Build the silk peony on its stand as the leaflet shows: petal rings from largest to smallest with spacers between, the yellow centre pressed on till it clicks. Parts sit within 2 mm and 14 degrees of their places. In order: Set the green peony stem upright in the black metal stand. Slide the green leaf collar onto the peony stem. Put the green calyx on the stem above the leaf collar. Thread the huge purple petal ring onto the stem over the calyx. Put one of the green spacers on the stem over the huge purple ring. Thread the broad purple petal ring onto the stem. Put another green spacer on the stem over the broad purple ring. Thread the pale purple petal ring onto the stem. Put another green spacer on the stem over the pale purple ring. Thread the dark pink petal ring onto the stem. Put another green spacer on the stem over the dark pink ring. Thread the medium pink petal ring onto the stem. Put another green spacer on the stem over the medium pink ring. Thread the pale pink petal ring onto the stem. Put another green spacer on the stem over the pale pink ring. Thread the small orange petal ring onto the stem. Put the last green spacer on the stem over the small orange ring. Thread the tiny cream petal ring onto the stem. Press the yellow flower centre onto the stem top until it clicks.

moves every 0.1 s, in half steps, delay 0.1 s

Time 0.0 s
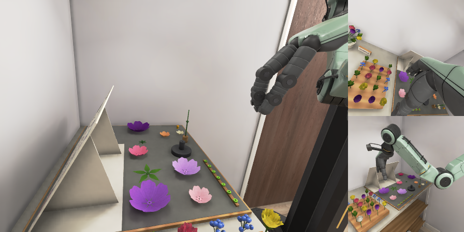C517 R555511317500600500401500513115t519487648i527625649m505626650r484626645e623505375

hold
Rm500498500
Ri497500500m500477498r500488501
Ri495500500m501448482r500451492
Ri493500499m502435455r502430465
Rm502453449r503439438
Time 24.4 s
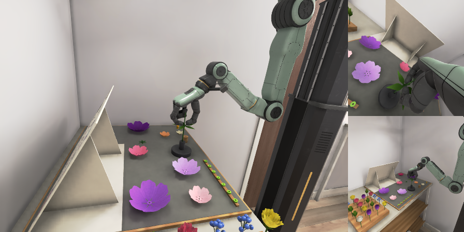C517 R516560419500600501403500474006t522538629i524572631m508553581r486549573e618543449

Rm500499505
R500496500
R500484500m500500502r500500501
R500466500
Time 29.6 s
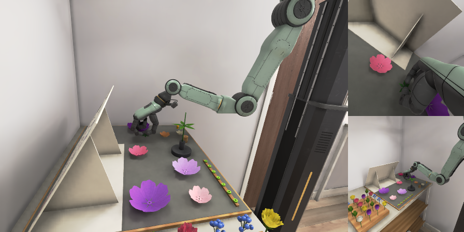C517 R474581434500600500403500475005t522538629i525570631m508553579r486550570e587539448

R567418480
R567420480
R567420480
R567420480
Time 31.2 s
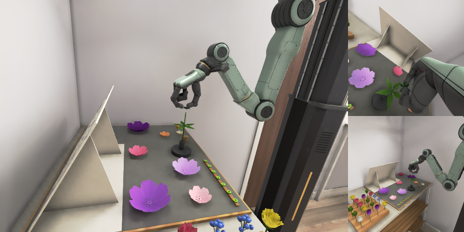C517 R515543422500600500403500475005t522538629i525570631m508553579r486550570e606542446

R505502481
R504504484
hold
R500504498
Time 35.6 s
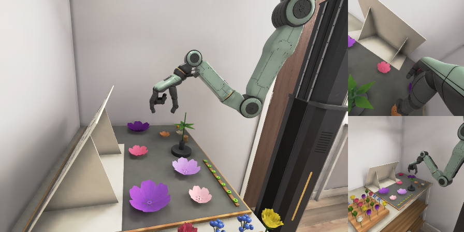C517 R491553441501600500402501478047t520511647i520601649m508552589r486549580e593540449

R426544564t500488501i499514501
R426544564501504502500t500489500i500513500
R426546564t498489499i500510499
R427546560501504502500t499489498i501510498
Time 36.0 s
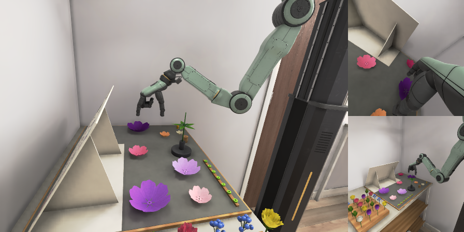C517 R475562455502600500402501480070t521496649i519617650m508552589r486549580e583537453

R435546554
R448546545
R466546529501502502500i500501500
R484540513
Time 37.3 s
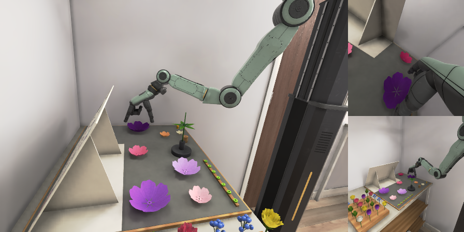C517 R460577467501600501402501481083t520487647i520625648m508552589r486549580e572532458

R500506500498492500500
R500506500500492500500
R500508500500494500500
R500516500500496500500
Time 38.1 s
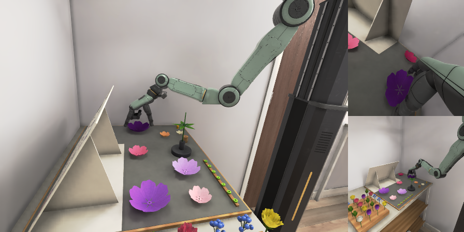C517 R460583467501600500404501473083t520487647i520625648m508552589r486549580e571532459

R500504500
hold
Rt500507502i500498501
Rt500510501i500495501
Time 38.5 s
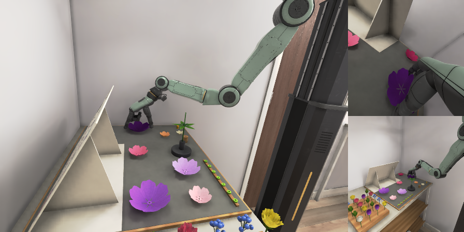C517 R460585467501600500404501473083t520487647i520625648m508552589r486549580e571532459

Rt500513501i500492501
Rt500512500i500491501
Rt500501500i500495501
Rt500501501i500495502m500500498r500500498
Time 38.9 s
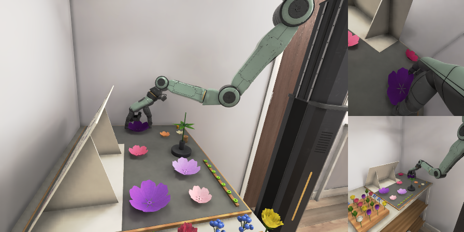C517 R460585467501600500404501473070t520497648i520620649m508552589r486549580e571532459

Rm500500496r500500496
Rt500504501
R500498500t500505501m500500496r500500497
R500484500r500501497
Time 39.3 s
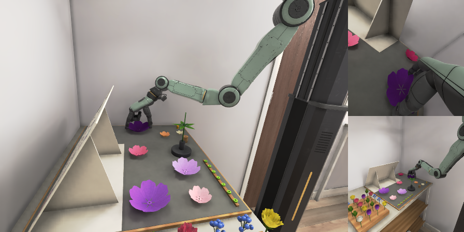C517 R460585467501600500404501473072t520494648i520619650m508552586r486549576e571532459

R502468499
R511454490
R526450480
R542444465500500500500
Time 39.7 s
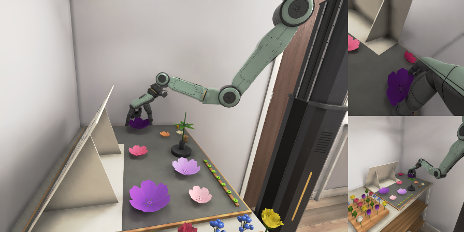C517 R461579466501600500404500473072t520495649i520619650m508552583r486550573e572532459

R555442454
R563440448
R566442444
R566444444
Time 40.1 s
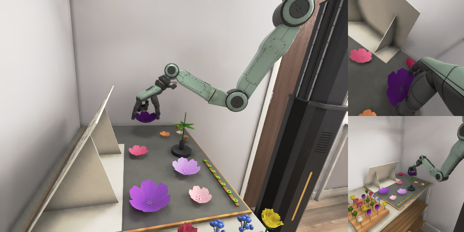C517 R472566457500600500404500473072t520495649i520619650m508552583r486550573e580536455

R566444444
R566444444499502498500
R566444444
R566444444
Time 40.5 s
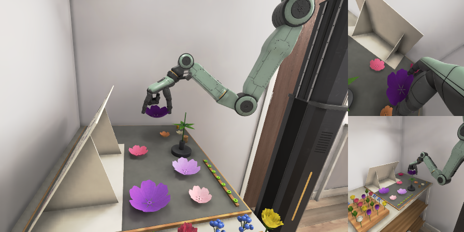C517 R487554445499600500403500474071t520495649i520619650m508552583r486550573e589539451

R566444444
R561448447
R555454452
R542464463
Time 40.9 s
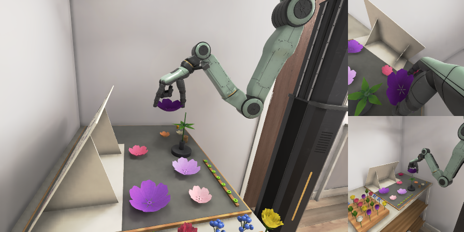C517 R501541433499600500403499474071t520495649i520619650m508552583r486550573e594540448

R529474474
R514486487
hold
R500500500
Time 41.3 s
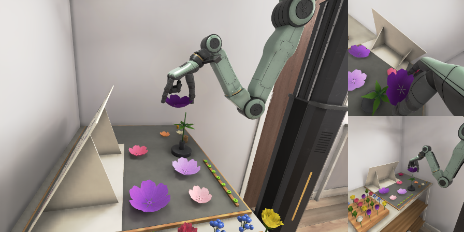C517 R508536427500600500403500474071t520495649i520619650m508552583r486550573e594541446

R500500500
R502500499498500500500
R513500489489500503500
R526500480480500507500
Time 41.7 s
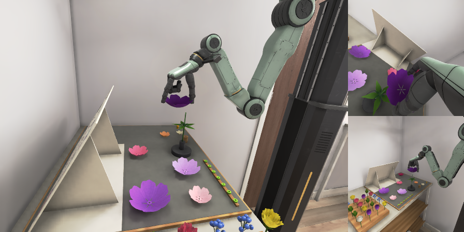C517 R508535427501600499403500474071t520495649i520619650m508552583r486550573e594541446

R536500472483500504500
R537500468
R530502470
R520502478500500500500
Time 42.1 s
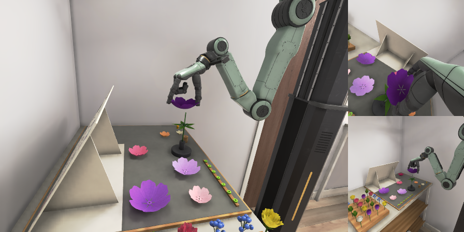C517 R515535421498599489403495474071t520495649i520619650m508552583r486550573e603542447

R509504490
R502506499
R501506502
R500504500
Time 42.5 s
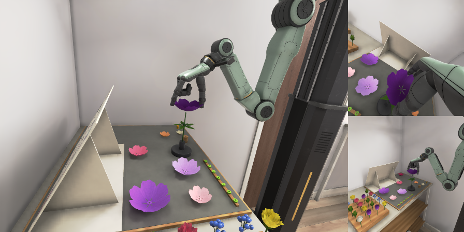C517 R517536418497599489403495474071t520495649i520619650m508552583r486550573e607542447

R498506500
R498506500
R500506502
R498508501
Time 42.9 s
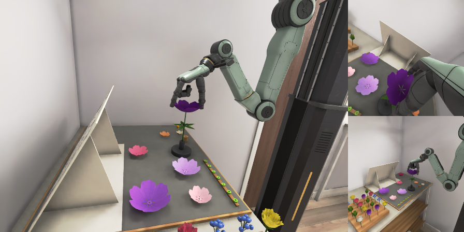C517 R517538418498599489403495474071t520495649i520619650m508552583r486550573e607542447

R498510500
R500510500
hold
hold
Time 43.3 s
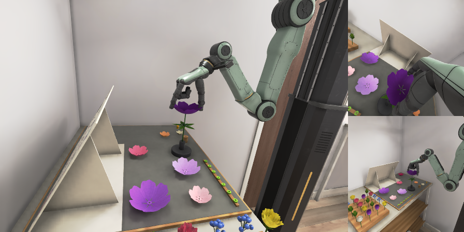C517 R517539418498599489403495474071t520495649i520619650m508552583r486550573e609542447

hold
R500514500
R500528500
R502536500
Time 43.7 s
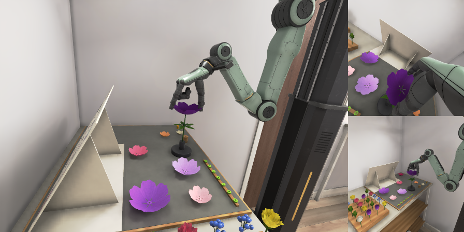C517 R517541418498599489403495474071t520495649i520619650m508552583r486550573e610543447

R500538500
R500532500
R500524500t500503501i500498501m500500499
R500514500t500501500i500499500
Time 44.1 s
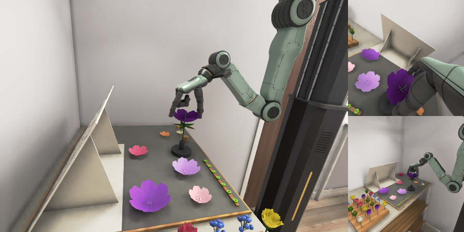C517 R517548418498599489403495474071t520495649i520619650m508552583r486550573e616543448

Rt500499500i500499500m500500501
Ri500500499m500500501
Rt500500501i500503499
Rt500501501i500505499
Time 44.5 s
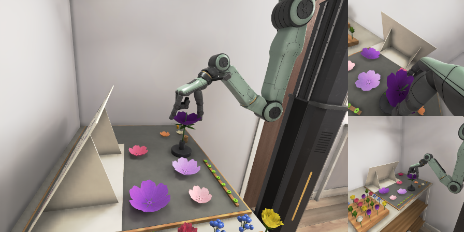C517 R517550418498599489403495474073t519492648i520616651m508552583r486550573e617543449

Rt500499500i500507498
Rt500495499i500510497m500500502r500500502
Ri500506498m500500504r500499504
Ri500502499m500500504r500499505
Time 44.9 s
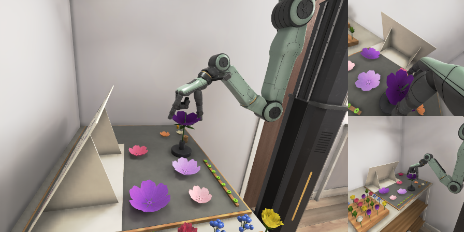C517 R517550418498599489403495474078t519491648i520623649m508552584r486550574e617543449

R500498500m500500504r500499504
R500484500
R500468498
R504460493r500500501
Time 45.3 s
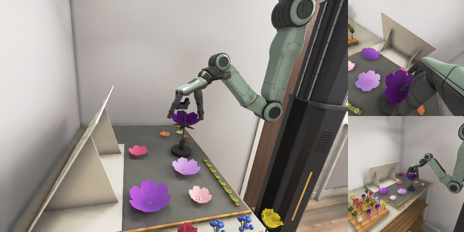C517 R517549418497599489403495474083t519487647i520625648m508552589r486548579e616543448

R508462485
R516476469502500500500
R527494451502500499500t500506501i499491502
R534514436504500499500t500510501i499488502
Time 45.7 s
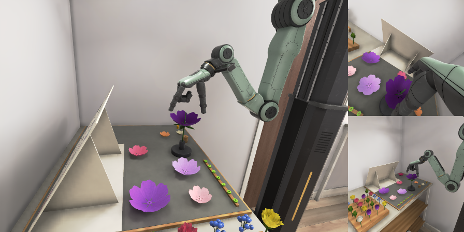C517 R519541414497599489403494475083t519487647i520625648m508552589r486548580e612543447

R539528427504500499500t500512501i500486501
R540538421502500499500t500511500i500489500
R543544420502500499500t500511500i500490500
R543546420502498499500t500511500i500490496
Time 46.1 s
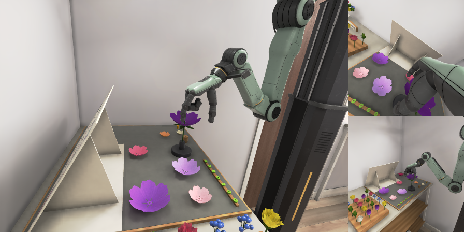C517 R527547399498600493403496475062t520500649i520610650m508552589r486548580e616543449

R543546420502498499500t500510497i500489491
R543548420502500499500t500511490i501490486
R543548420t501511484i502491485
R542546422500500498500t502509483i502491489
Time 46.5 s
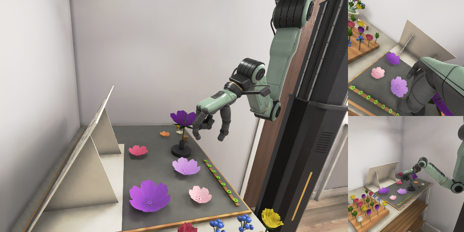C517 R536557382499600496403498475041t520514645i520595641m508552589r486548580e617543450

R542546422502500499500t502507489i502490495
R540548421502500499500t501508495i501490499
R540550423503498497500t501510499i501493500
R535550433t500508500i500495500
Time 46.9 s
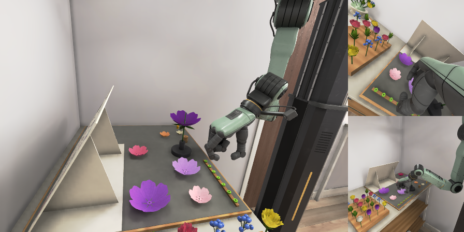C517 R546568364499600498403499475024t522525629i523583631m508552589r486548580e614543447

R528548445502500499500i500496500
R519544466t500505500
R510536484t500497499i500498499m500500499r500500499
R503520497t500497500i500499500m499500500r501500500
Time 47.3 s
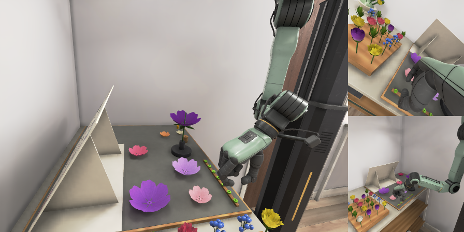C517 R552578352500600501403500475012t522534629i523577631m508552589r486548580e612542441

Rt500501500r500500501
Rr500500501
R500500500t500505500
R500502500t500501499i500498499r500500499
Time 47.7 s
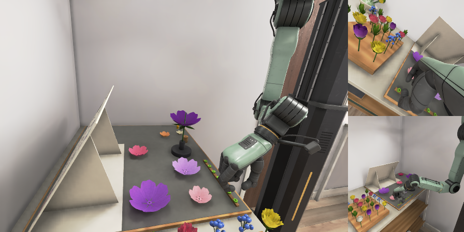C517 R553581352500600500403500475011t522534629i523576631m508552589r487548580e612542441

R500514500t500502500i500500499
R501526502t500500499i500498499m500500499r500500498
R501534502t500501500i500501500m500500501r500500501
R500538500r500500501
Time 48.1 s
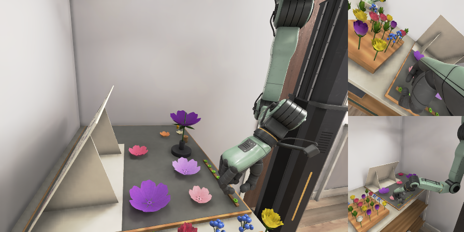C517 R553584352500600500403500475009t522536629i524575630m507552589r487548579e613542442

R500532500i500501501r500500501
R500520500
R500510500
hold
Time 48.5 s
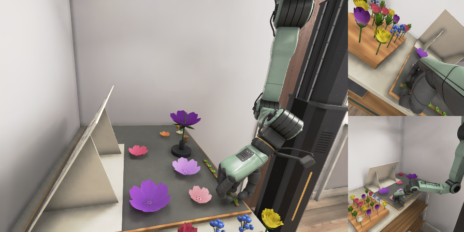C517 R553591352500600500403500475008t522537628i524576631m508552590r487548580e613543443

hold
Rt500501500i500498500
Rt500504500i500495500
Ri500495500
Ri501495500
